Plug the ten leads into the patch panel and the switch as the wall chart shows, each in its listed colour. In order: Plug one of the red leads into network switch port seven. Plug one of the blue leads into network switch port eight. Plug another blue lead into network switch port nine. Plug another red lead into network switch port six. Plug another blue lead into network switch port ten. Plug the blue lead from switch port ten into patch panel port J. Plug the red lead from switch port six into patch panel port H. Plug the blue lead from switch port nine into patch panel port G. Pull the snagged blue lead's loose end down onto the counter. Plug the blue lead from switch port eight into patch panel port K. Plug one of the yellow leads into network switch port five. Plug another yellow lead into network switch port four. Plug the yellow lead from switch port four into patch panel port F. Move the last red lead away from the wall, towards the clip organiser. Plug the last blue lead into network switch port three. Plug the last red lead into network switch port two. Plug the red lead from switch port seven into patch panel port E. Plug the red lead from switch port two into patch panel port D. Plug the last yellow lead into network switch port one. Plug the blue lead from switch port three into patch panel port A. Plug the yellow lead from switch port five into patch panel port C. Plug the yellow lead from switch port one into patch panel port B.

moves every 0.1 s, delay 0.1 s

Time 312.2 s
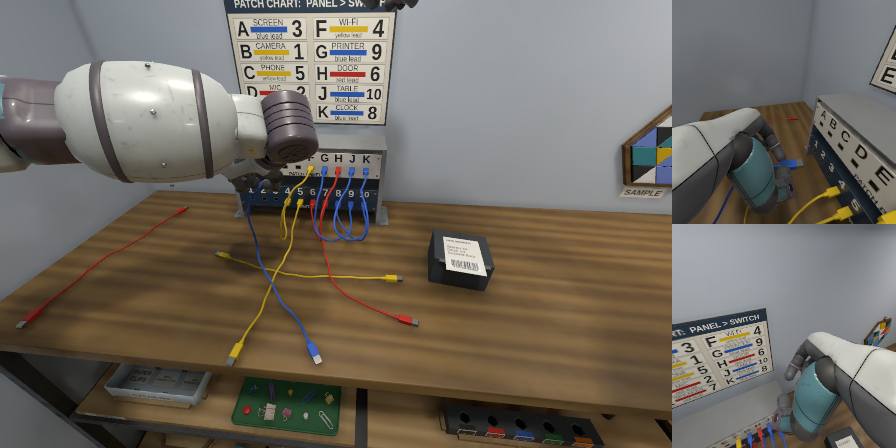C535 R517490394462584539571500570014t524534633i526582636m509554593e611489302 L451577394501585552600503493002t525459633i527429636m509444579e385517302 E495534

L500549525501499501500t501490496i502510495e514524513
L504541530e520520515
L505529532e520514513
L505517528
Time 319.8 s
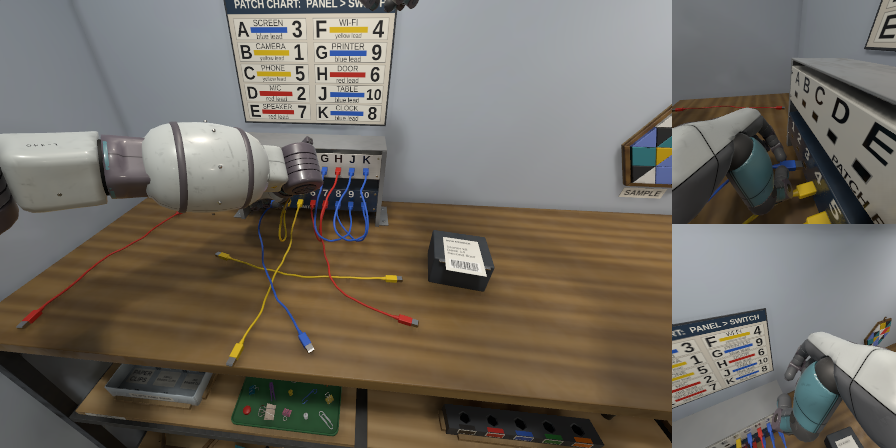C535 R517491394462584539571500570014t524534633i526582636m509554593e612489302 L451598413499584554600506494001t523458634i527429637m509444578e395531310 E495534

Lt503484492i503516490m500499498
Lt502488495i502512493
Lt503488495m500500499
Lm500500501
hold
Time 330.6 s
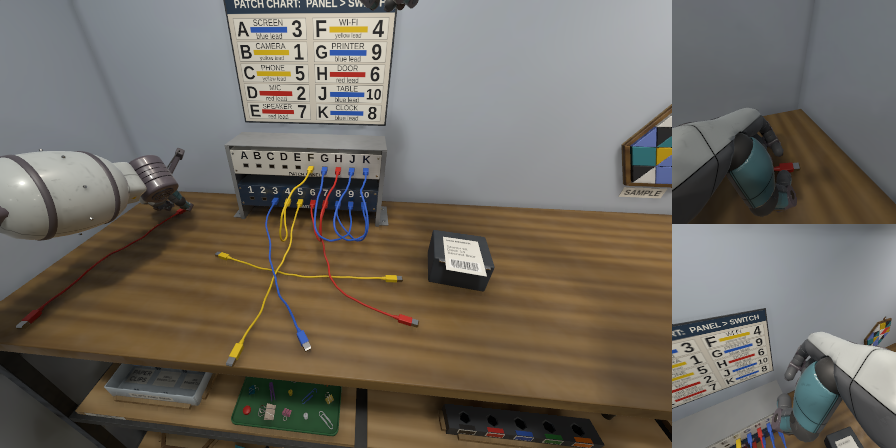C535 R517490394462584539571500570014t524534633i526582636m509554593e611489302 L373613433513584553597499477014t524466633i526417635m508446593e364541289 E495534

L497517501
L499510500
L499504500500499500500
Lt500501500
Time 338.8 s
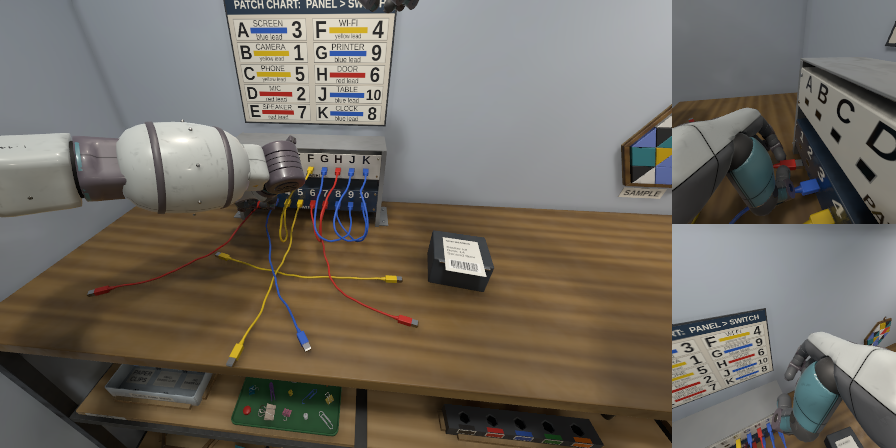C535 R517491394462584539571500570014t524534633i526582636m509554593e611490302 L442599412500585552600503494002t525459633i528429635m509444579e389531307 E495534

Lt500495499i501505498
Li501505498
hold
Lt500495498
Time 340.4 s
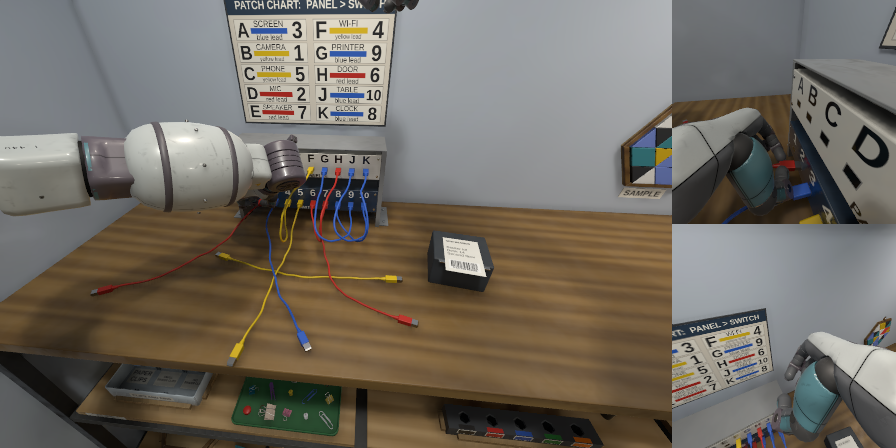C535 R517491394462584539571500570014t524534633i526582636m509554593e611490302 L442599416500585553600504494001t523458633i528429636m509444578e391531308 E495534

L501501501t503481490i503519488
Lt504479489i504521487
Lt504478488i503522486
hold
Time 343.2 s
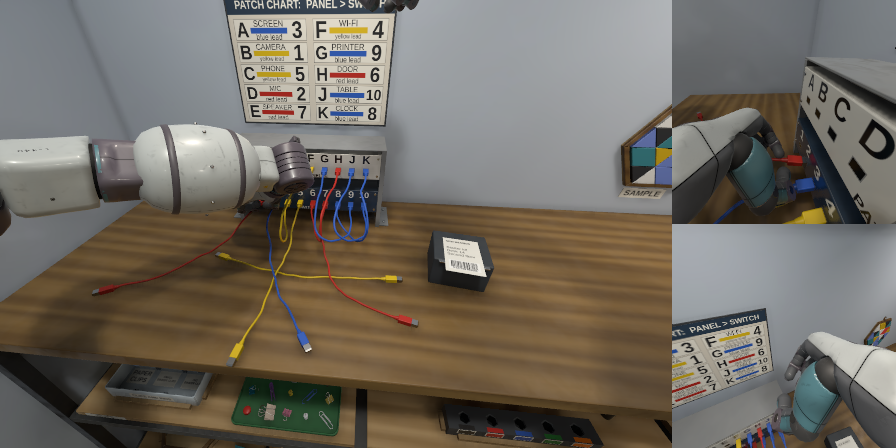C535 R517491394462584539571500570014t524534633i526582636m509554593e611490302 L444600413496584554600503503005t525460633i527424635m509446593e393532309 E495534

Lt499497500i500505500
Lt499497500i500505500
Lt500497500i501505500
Lt500496500i501505500
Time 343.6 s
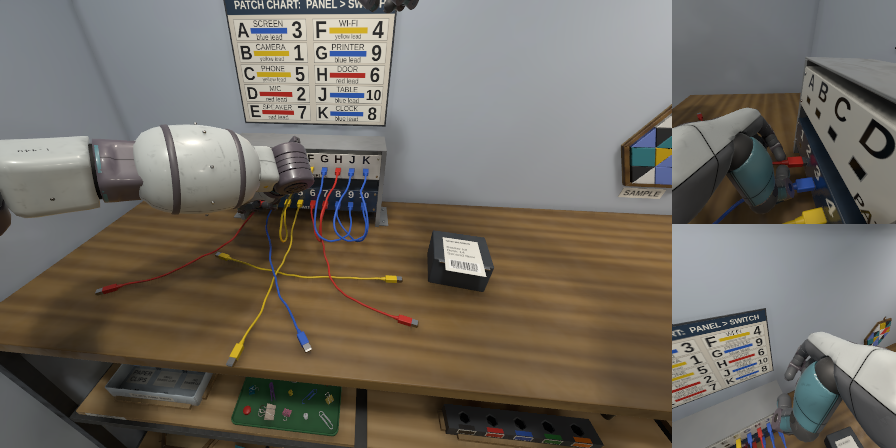C535 R517491394462584539571500570014t524534633i526582636m509554593e611490302 L444600413496584554600503503000t524457634i527430635m509446593e393532309 E495534

Lt500495500i501505500
Lt499499499i500505499
Lt500500499i501506499
Lt499498499i500502499
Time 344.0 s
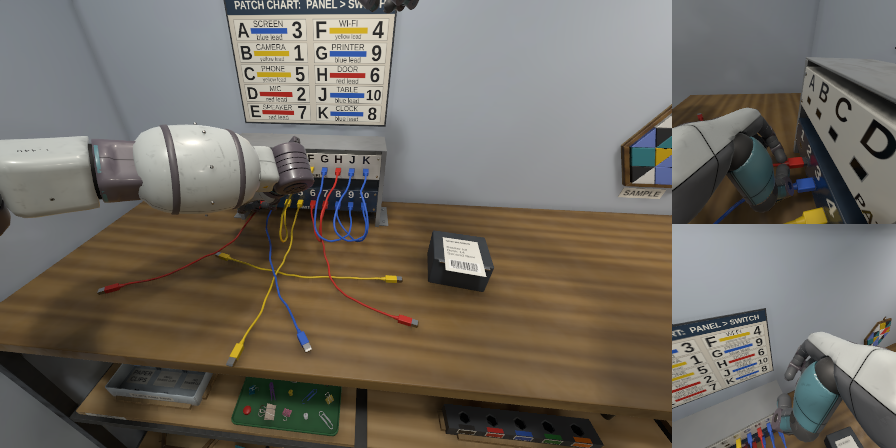C535 R517491394462584539571500570014t524534633i526582636m509554593e611490302 L444600413496584554600503503000t524456634i528434636m509446593e393532309 E495534

Lt501490496i502507496m500500498
Lt502481491i503514491m500501496
Lt503477487i504519486
L500501504t503479488i504518487m500500496
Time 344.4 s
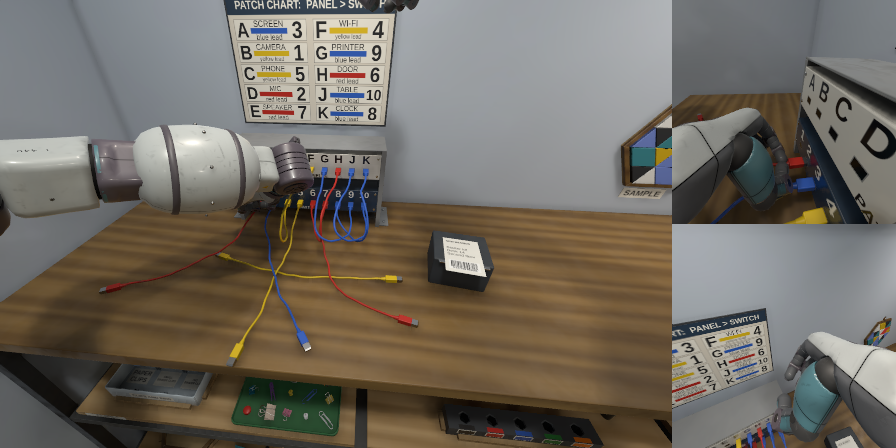C535 R517491394462584539571500570014t524534633i526582636m509554593e611490302 L444600413496584554600503503000t525453633i528436635m509446590e393532309 E495534

L500502506t503478487i504519487m500500496
L501502508m500500496
L501503511m500500496
L501504513m500500496
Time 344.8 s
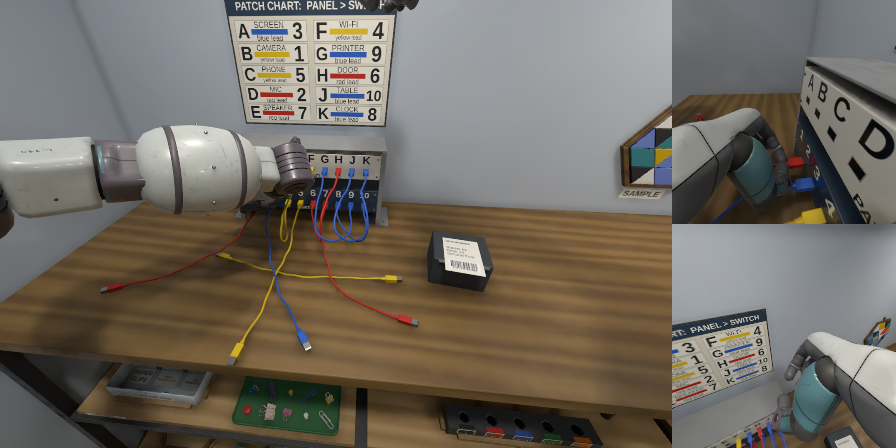C534 R517491394462584539571500570014t524534633i526582636m509554593e612490302 L444600414496584554600503503000t525452633i528436634m509446585e394533310 E495534

L501504513m500500496
L501503511m500500497
Lm500499497
hold
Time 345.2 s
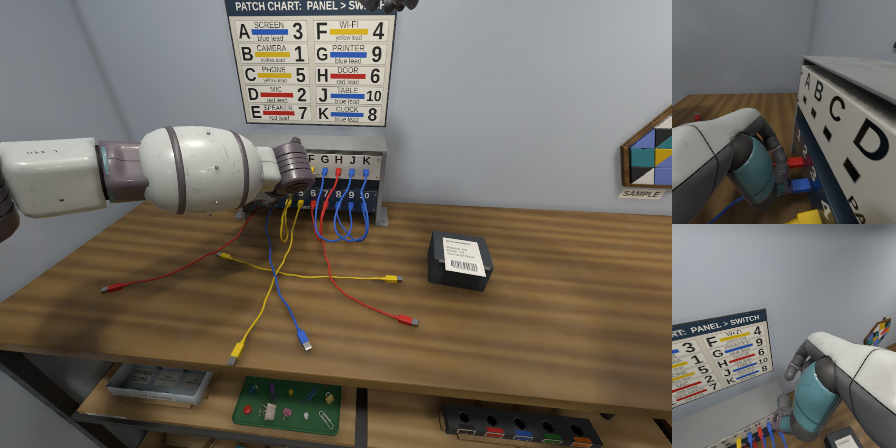C534 R517491394462584539571500570014t524534633i526582636m509554593e612490303 L444600415496584554600503502000t525452633i528436635m509446581e394533311 E495534

Lm500498498
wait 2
L501501505t502482489i503516489m500500501
L500500501t501494495i501503496m500501506
L500501500t499509500i498488500m500502512
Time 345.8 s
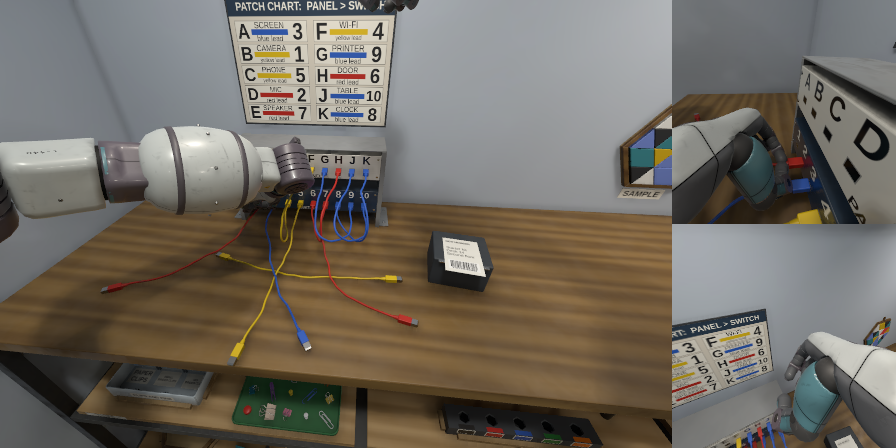C534 R517491394462584539571500570014t524534633i526582636m509554593e612490302 L444600415496584555600503502000t525452633i528436635m509444578e394533310 E495534

L500500499t499514502i497483501m500500510
L500495495t500516502i497482501m500500508
L500489488t500514501i498490501m500500503
L499480480t500509499i500498500m500500503
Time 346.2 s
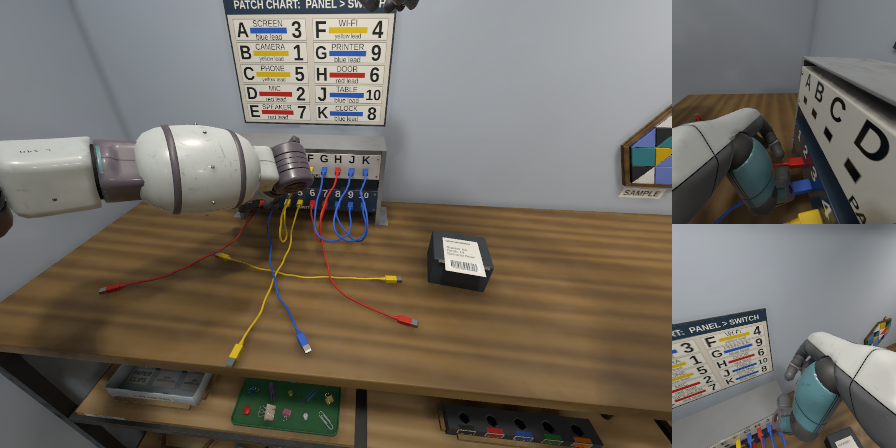C535 R517491394462584539571500570014t524534633i526582636m509554593e612490302 L443599414496584554600503502010t524463634i526420635m509445590e393532309 E495534

L498471474t500501499
L497460473t500496500m500500501e485475488
L498453474
L504450475499503500500
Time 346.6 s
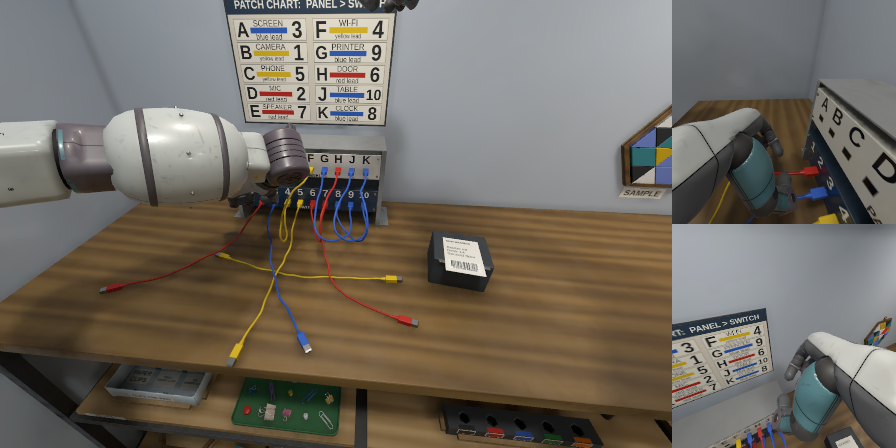C535 R517491394462584539571500570014t524534633i526582636m509554593e612490302 L443589404496584555600503503017t524469633i526417635m509445593e387526305 E495534

L512455473499506500500
L524469470500511500500
L534484466500516500500
L540496465499519500500
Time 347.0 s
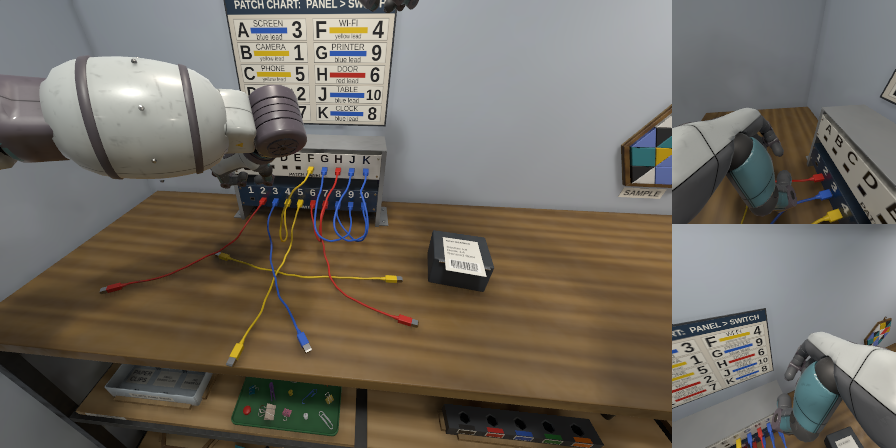C535 R517491394462584539571500570014t524534633i526582636m509554593e611490302 L447571393501584555600503495015t524466633i526417635m509445593e382516300 E495534

L541500466499520500500e494493494
L542501466500520500500
L543501466500520500500
L543501466499520499500
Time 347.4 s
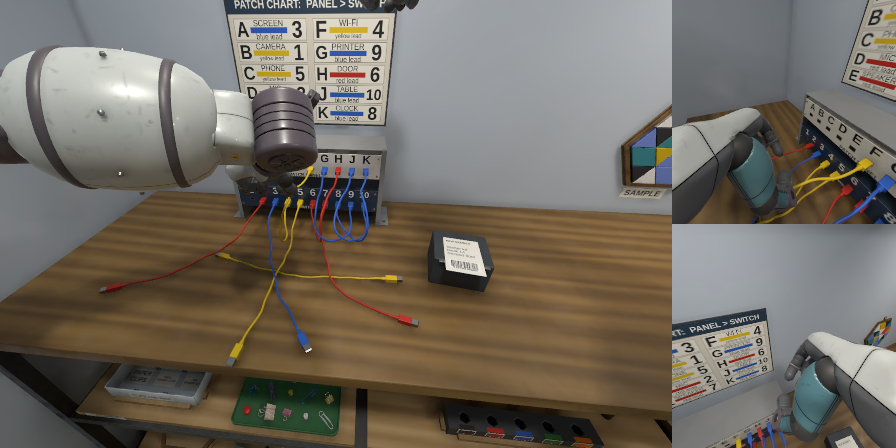C535 R517491394462584539571500570014t524534633i526582636m509554593e611490302 L464570379515584553595503468014t524466633i526417635m509445593e380514298 E495534

L542500466499521499500
L542500466499521499500
L542500466500520499500e503496501
L543500467500520499500
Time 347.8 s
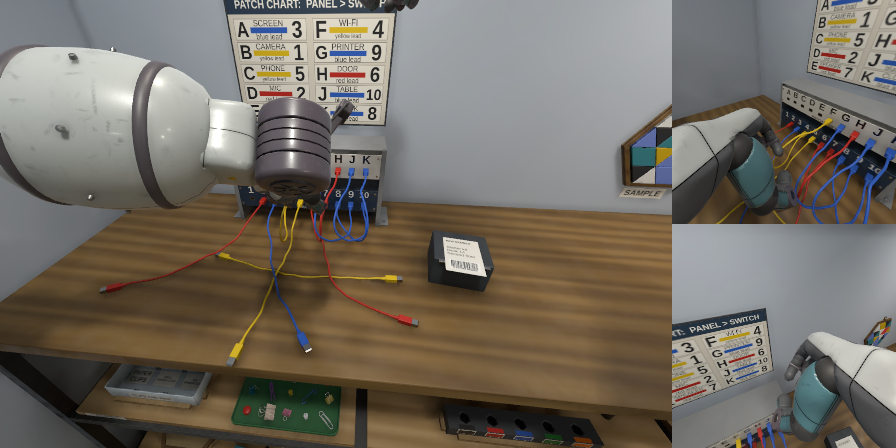C535 R517491394462584539571500570014t524534633i526582636m509554593e611490302 L482570366529584546582503443014t524466633i526417635m509445593e380513298 E495534

L543500467499521499500
L543500467499521499500
L543500467499521499500e510497505
L543500467500520499500
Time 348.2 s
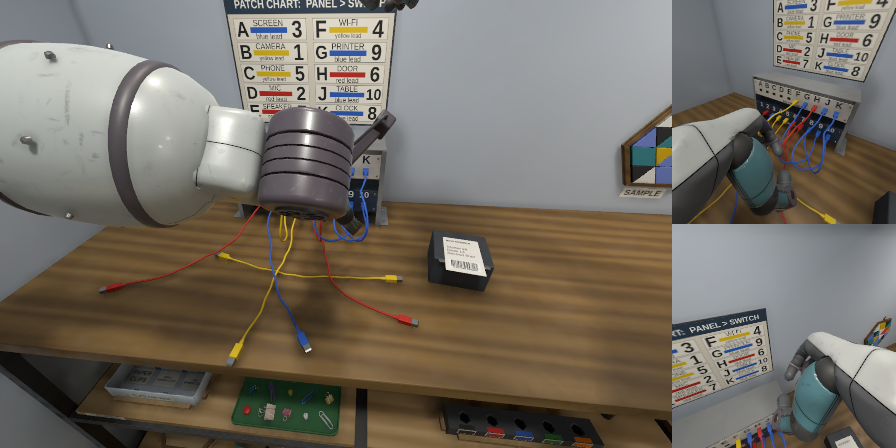C535 R517491394462584539571500570014t524534633i526582636m509554593e611489302 L502570350542584534561502421014t524466633i526417635m509446593e384512300 E495534

L543500468500520499500
L543501467500521500500
L542502468499521500500
L542507469499520499500e516505511
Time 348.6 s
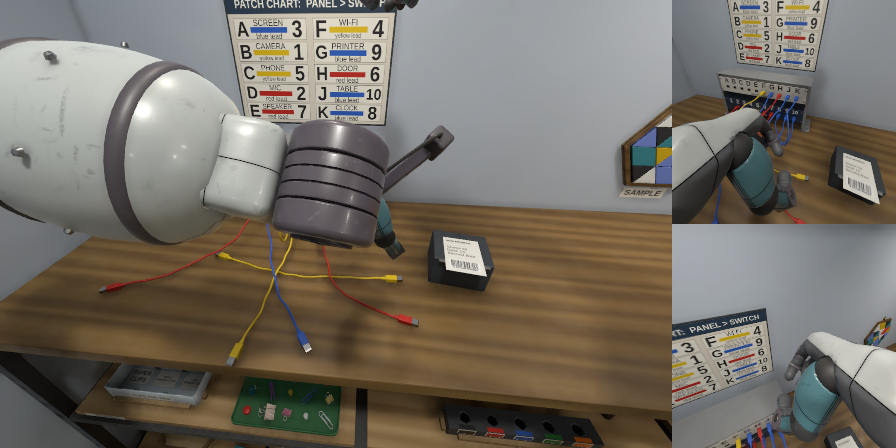C535 R517490394462584539571500570014t524534633i526582636m509554593e611489302 L518570338549584523540502408014t524466633i526417635m509446593e389511303 E495534

L541512470499520499500e517509512
L540518470499520499500e517513513
L539522472499520499500e519516513
L537523474500519499500
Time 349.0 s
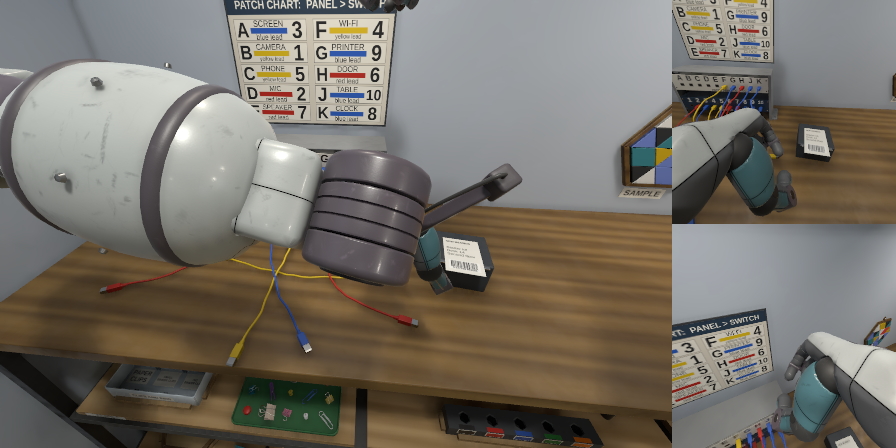C535 R517491394462584539571500570014t524534633i526582636m509554593e611490302 L535575325553584508513501401014t524466633i526417635m509446593e397514308 E495534

L533521477500517499500
L526516482500514499500
L518513487499510499500
L509507493
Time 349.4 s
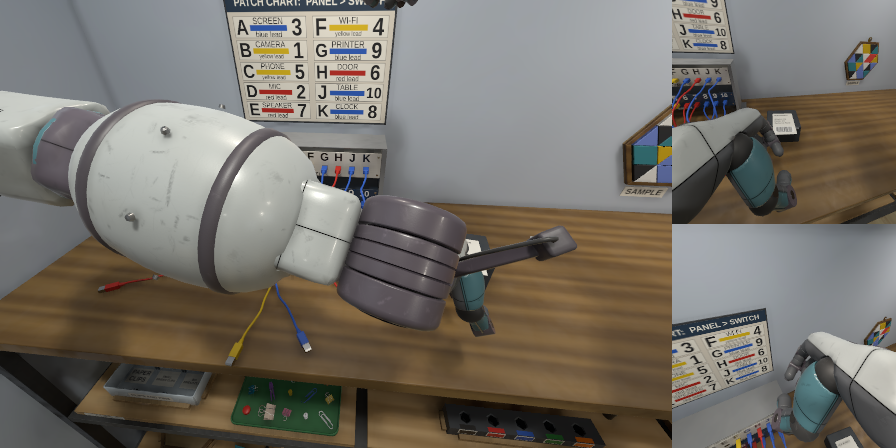C535 R517490394462584539571500570014t524534633i526582636m509554593e611489301 L548582315553584495489500401014t524466633i526417635m509446593e405519312 E495534

L503503498499502499500
hold
hold
B500501501
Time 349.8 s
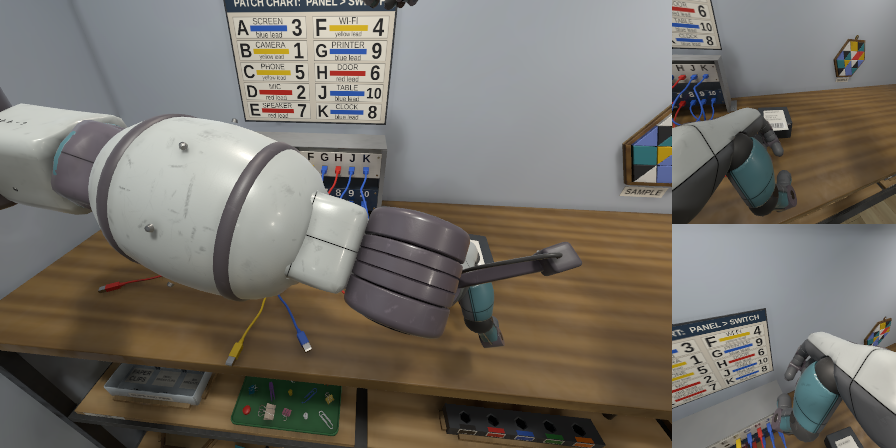C535 R517490394462584539571500570014t524534633i526582636m509554593e611489302 L551584313554584491485500401014t524466633i526417635m509446593e406522313 E495534

B501505510
B502512524
B502518536
B502520537
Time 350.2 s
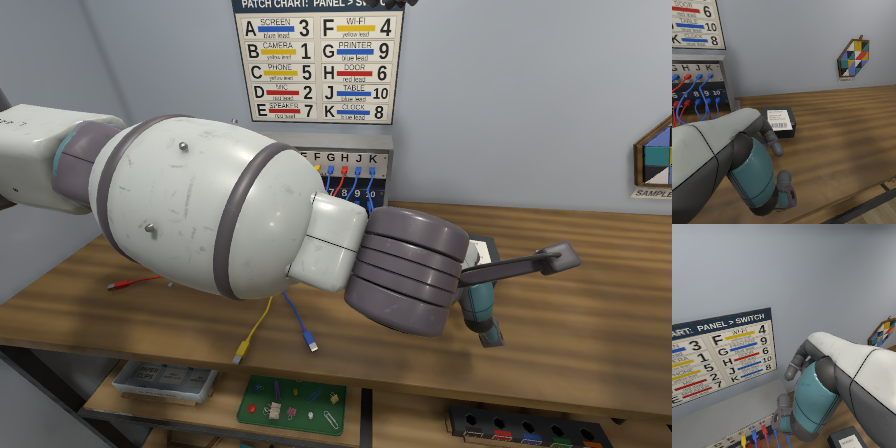C535 R517490394461584539571500570014t524534633i526583636m509554593e610489302 L550585313553584491485500401014t524466633i526417635m509446593e404522314 E495534

B502515527
hold
hold
hold
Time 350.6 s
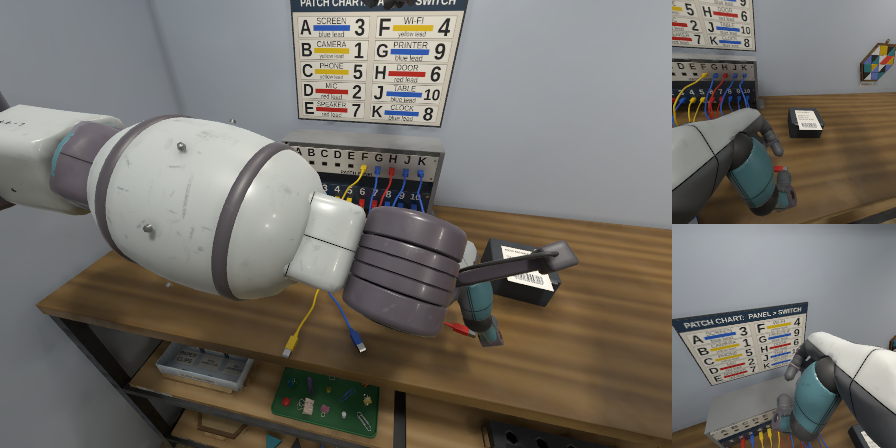C535 R517490394463584539571499570014t524534633i526582636m509554593e613489302 L551584313555583491485500401014t524466633i526417635m509446593e407522313 E495534

hold
hold
hold
hold
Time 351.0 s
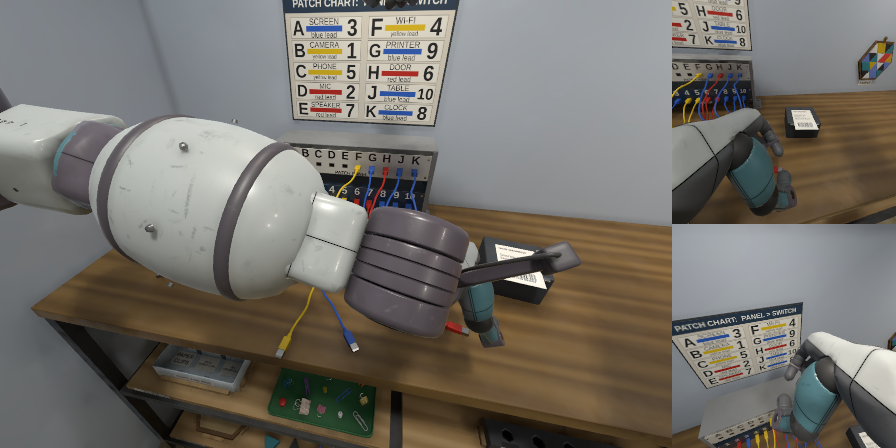C535 R517490394462584539571500570014t524534633i526583636m509554593e611489302 L551584313554584491485500401014t524466633i526417635m509446593e406522313 E495534

hold
hold
hold
L500507504
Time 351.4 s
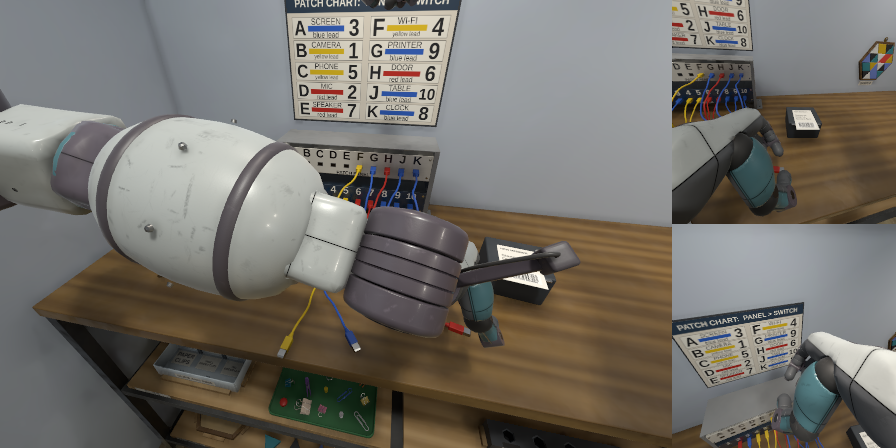C535 R517490394462584539571500570014t524534633i526583636m509554593e611489302 L551584313554584491485500401014t524466633i526417635m509446593e405522313 E495534

L502516509
L505527515
L506533519e504525505
L505537519e506527504
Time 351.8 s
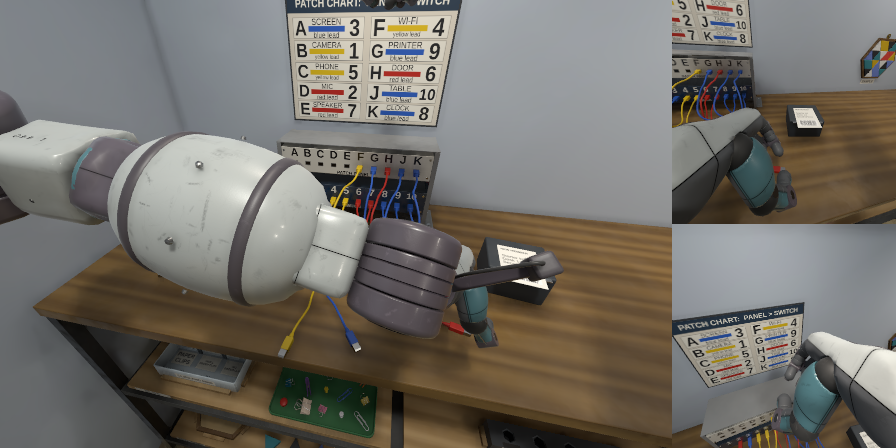C535 R517490394462584539571500570014t524534633i526582636m509554593e611489302 L552590316554584491484500401014t524466633i526417635m509446593e407526314 E495534

L504536516e503527504
L502530509e502523503
L501523503e501518502
L501511501e503511500
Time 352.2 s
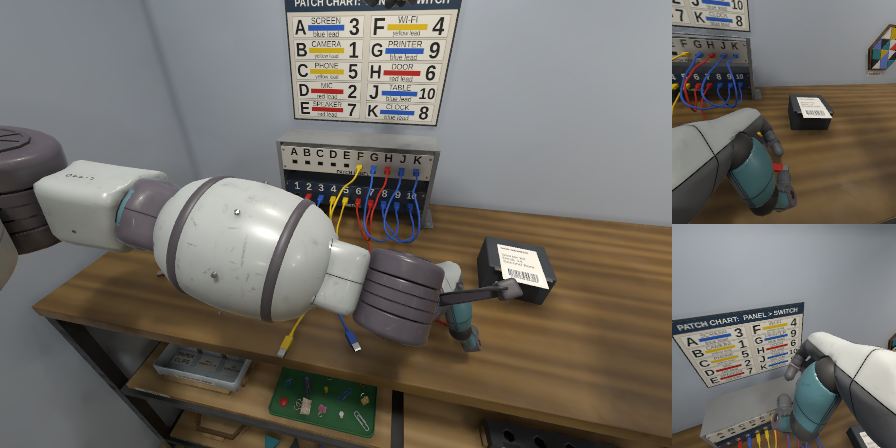C535 R517489394462584539571500570014t524534633i526583636m509554593e611489302 L553604322553584491484499401014t524466633i526417635m509446593e408536316 E495534

Le501505500
hold
hold
hold
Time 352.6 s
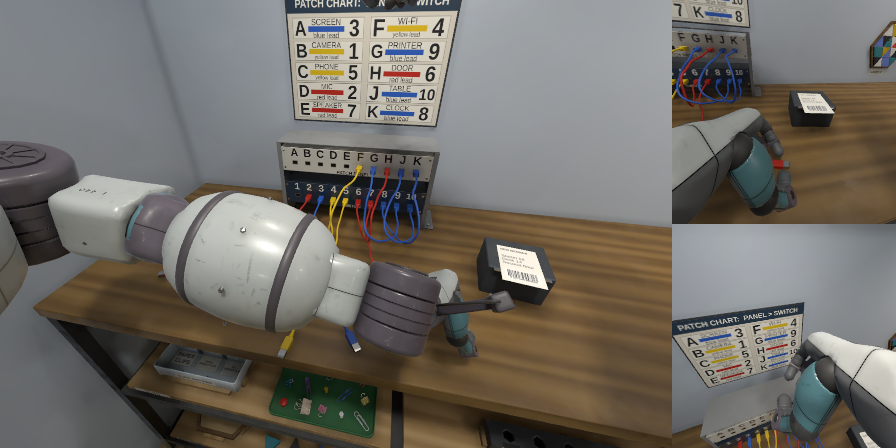C535 R517490394462584539571500570014t524534633i526583636m509554593e611489302 L554608322554584491484500401014t524466633i526417635m509446593e408540316 E495534

L498506508500504500500
L497512516500509500500
L496516520500511499500e488498496
L497517519501511499500e491498497
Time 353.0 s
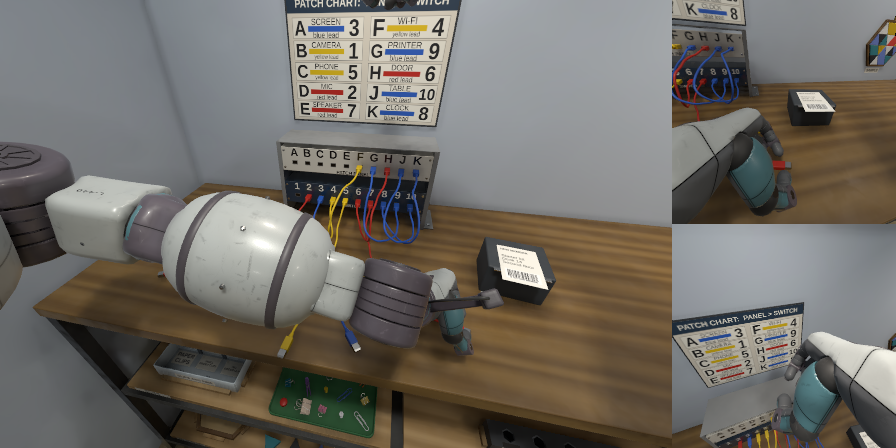C535 R517490394462584539571500570014t524534633i526583636m509554593e611489302 L553611326553584487477499403014t524466633i526417635m509446593e406539315 E495534

L498518513501508500500e494505498
L499517507e497511499
L499512501e499509500
hold
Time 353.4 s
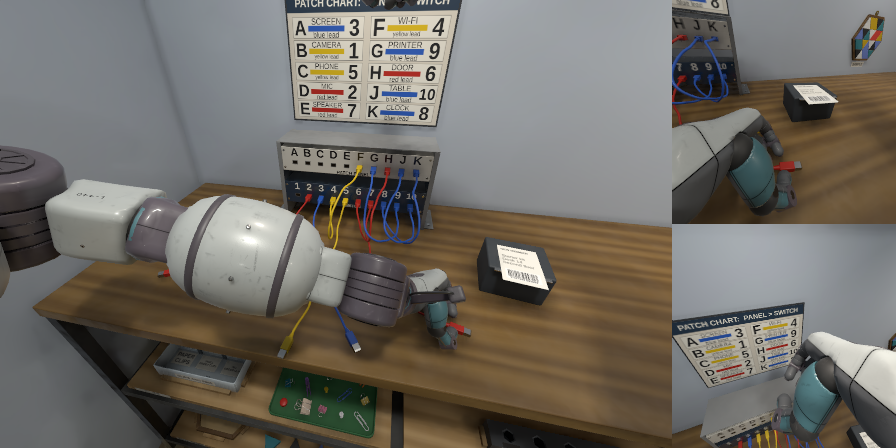C535 R517490394462584539571500570014t524534633i526583636m509554593e611489302 L552617330551584483468500405014t524466633i526417635m509446593e405541315 E495534

hold
Lt499502500i500501500
Lt499499499i500503499m500500498
Lt500496499i501506498m500501496
Lt500495499i501506498
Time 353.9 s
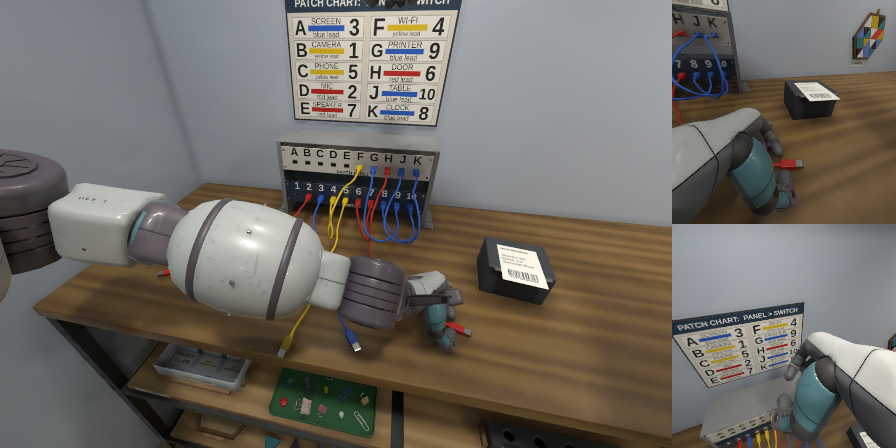C535 R517490394462584539571500570014t524534633i526583636m509554593e611489302 L552618330551584483468500405014t525466633i526419635m509446593e405541315 E495534

Lt499501501i500497501m500500502
Li499495502
L500498500500502500500t498505502
L500496500500504500500
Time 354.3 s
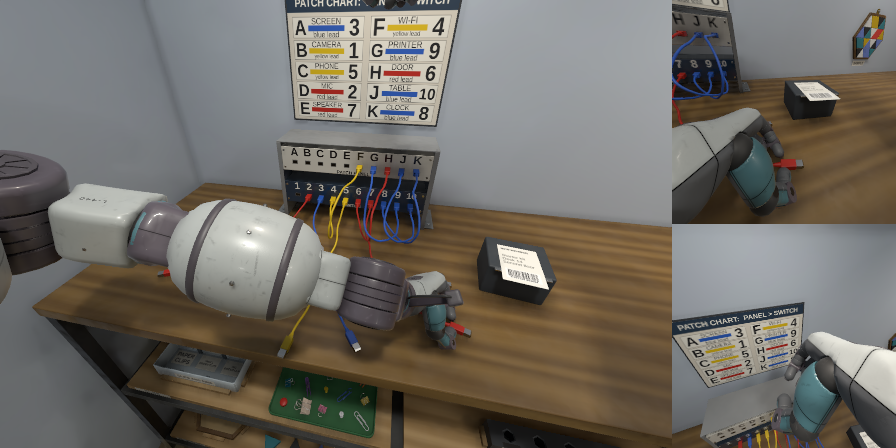C535 R517490394462584539571500570014t524534633i526583636m509554593e611489302 L552618330551584483468500405010t525463632i526419635m509446592e405541315 E495534

L501497502t499503501
L502499503t501500500
L502503502
L501505501
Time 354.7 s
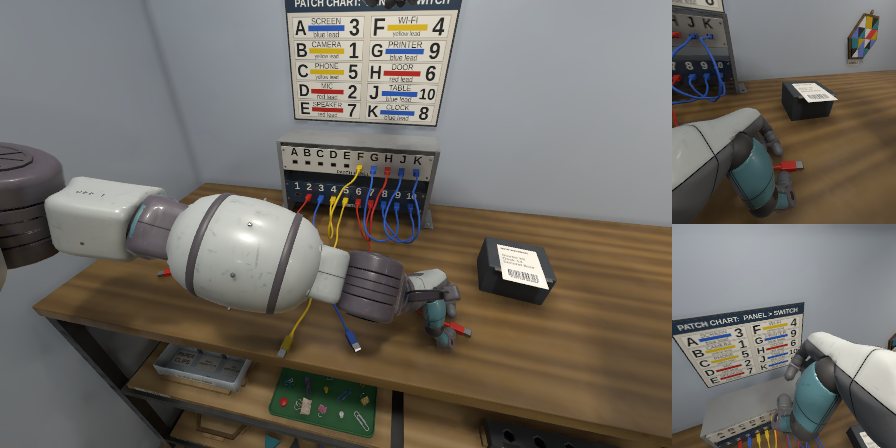C535 R517490394462584539571500570014t524534633i526583636m509554593e611489302 L552617331551584481465500406015t524467634i526418635m509446593e405539315 E495534

hold
L500503501t499499500
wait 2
Lt498499500
Li500499500
hold
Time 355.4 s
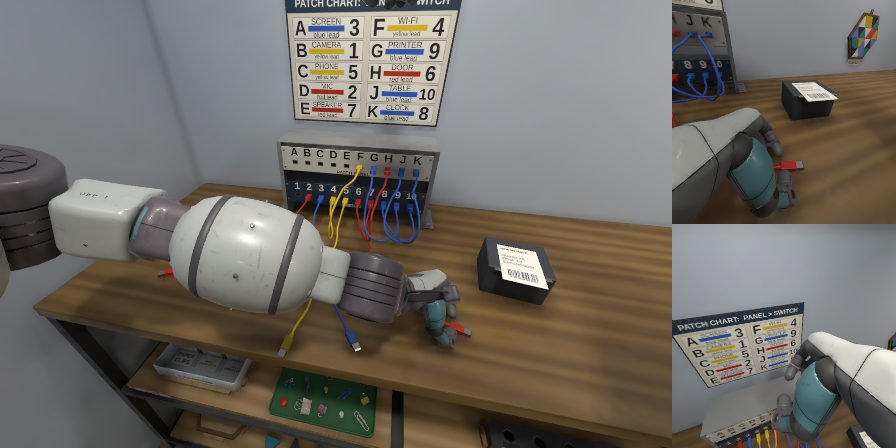C535 R517489394462584539571500570014t524534633i526583636m509554593e611489302 L552618331551584481465500406014t525466633i526418635m509446593e405540315 E495534

hold
Lt498497500i500503500
Lt499495500i500505500
hold
Li501505500
Li501505500
hold
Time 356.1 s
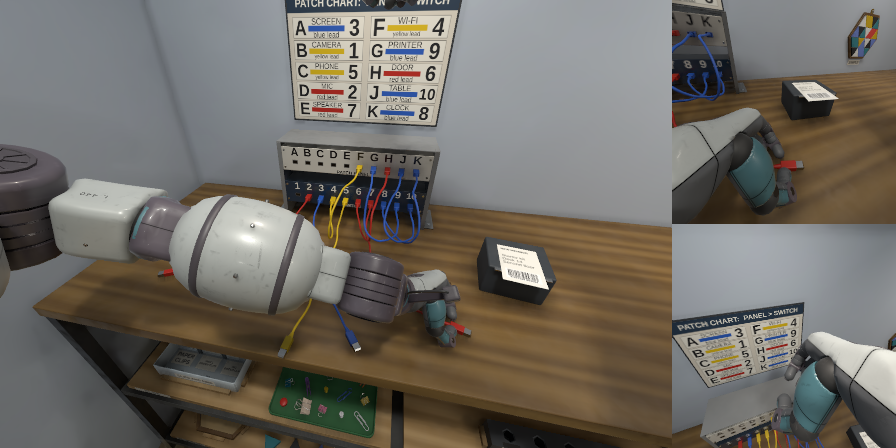C535 R517490394462584539571500570014t524534633i526583636m509554593e611489302 L552618331551584481465500406008t526462633i526423635m509446593e405540315 E495534

Lt498498500i500505500
Lt498497500i500505500
Lt498496500i500505500
Lt499499500i500501499
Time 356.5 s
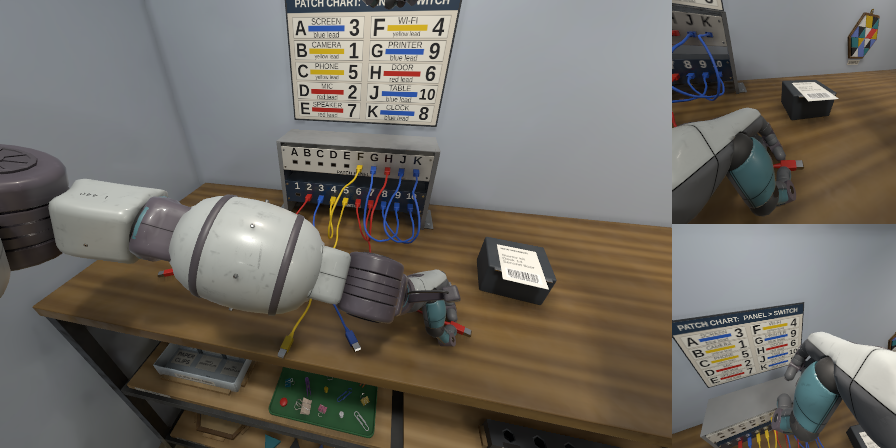C535 R517489394462584539571500570014t524534633i526583636m509554593e611489302 L552618331551584481465500406004t525461633i527428635m509446593e405540315 E495534

Lt500496498i501504497m500500497
Lt500492496i502507495m500501496
Lt500491496i502508496
Lt500491497i502509496m500500496
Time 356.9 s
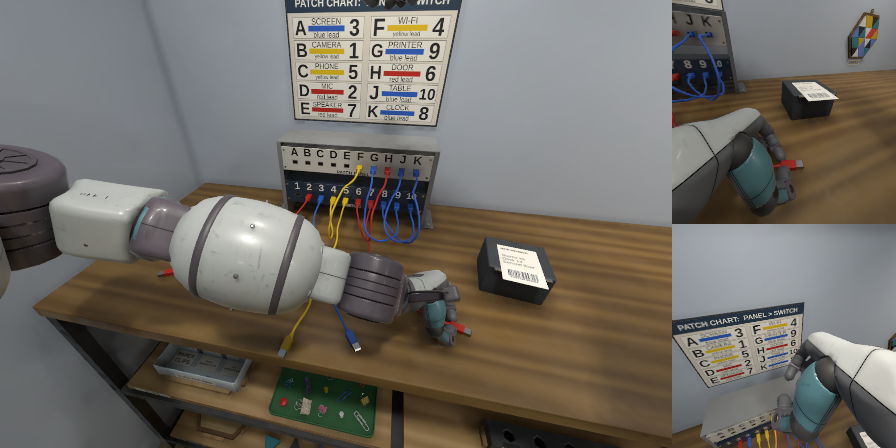C535 R517490394462584539571500570014t524534633i526583636m509554593e611489302 L552618331551584481465500406002t526460632i527430635m509446590e405540315 E495534

L500497500i501509496m500500496
L500488500t500491497m500500496
L500474500t500492498i501507497m500500496e498479498
L500462499t500495499i501505498m500500496e497465497
